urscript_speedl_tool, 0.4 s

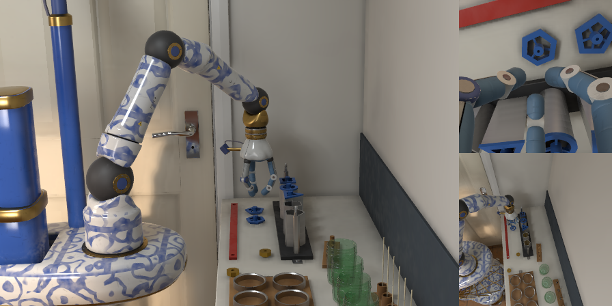R 59 624 1917, 0 100 -4, 69 3 72, 22, tips 0 -19 147, 17 9 147, -16 10 147. Base. Camera 720, -1 26 97, 100 3 0

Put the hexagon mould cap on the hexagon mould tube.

speedl(in_tool([0.016, 0.000, 0.115, -0.05, 0.03, 0.12]), a=5)
rq_move(216)
set_thumb([0.000, 0.000, 0.000])
set_index([0.000, 0.000, 0.000])
set_middle([0.000, 0.000, 0.000])
set_base([0.000, 0.000, 0.000])
